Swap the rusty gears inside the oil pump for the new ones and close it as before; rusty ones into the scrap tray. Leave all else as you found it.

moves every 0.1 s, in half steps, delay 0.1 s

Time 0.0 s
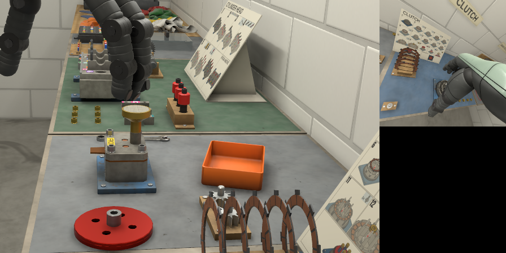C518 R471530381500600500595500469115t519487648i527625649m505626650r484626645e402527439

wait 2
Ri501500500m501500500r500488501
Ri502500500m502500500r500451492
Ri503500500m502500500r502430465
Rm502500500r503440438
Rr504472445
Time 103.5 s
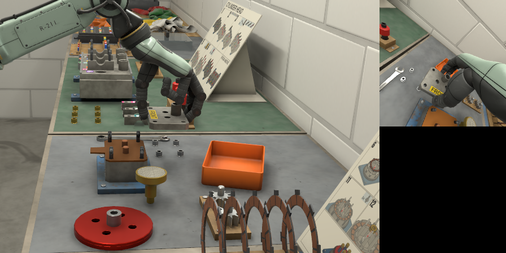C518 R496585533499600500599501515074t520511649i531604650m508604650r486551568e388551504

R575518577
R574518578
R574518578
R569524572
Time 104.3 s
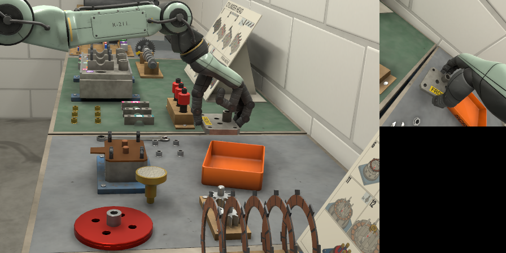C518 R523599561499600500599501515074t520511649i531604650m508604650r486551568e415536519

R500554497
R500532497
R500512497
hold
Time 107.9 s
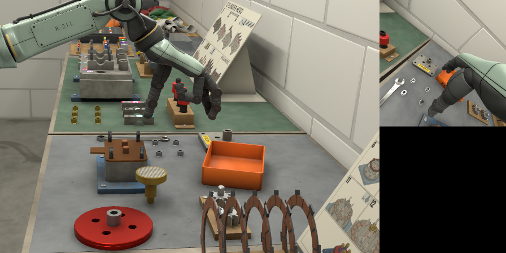C518 R495585534502600501599497515115t520488648i531625649m509625650r486548579e385552503

R422496424499500502500
R421498422
R421504425
R426516429499500502500
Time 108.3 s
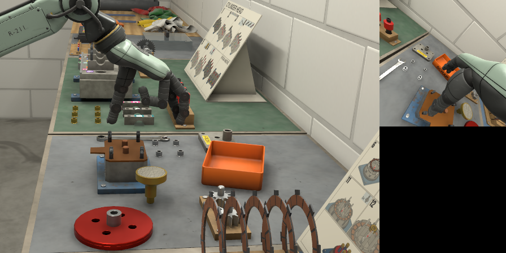C518 R478585517503600501599497515115t520488648i531625649m509625650r486548579e366556497

R441530443
R467542467
R488548489
R500546497
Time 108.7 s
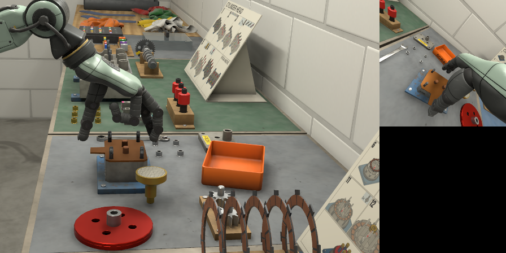C518 R470593509502600501599498515115t520488648i531625649m509625650r486548579e356556496

R498538499
R498518499
hold
hold
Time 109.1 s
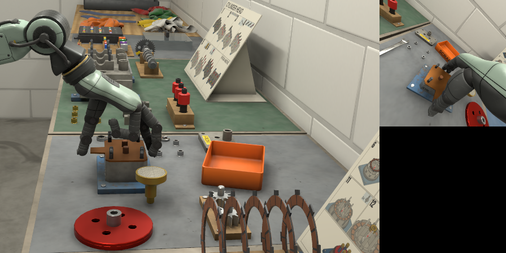C518 R469597509502600500599498515115t520488648i531625649m509625650r486548579e355556496

hold
hold
Rt500504501i500499500
R500500500t500508501i500496501m500496500
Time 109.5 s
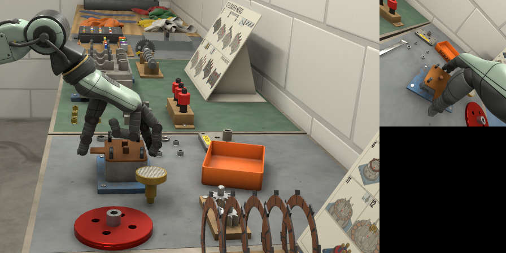C518 R469597509502600500599498515115t520489648i531624650m509625650r486548579e355556496

Ri500494501
Rt500505500i500495500m500496500
Rt500498500i500498500m500496500
Ri500502500m500496500
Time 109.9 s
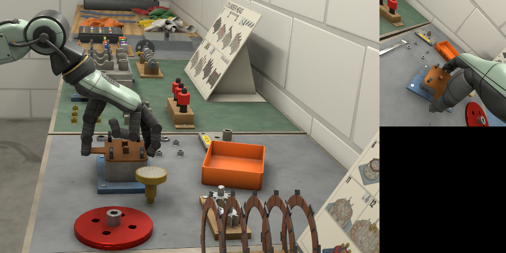C518 R470598509502600500599498515107t520494648i531619650m508620650r486548579e355556496

Rm500496500
Rt500504501i500498500m500499500
Rt500515502i499491501m500495500r500501498
Rt500526502i499487501m500489500r500500496
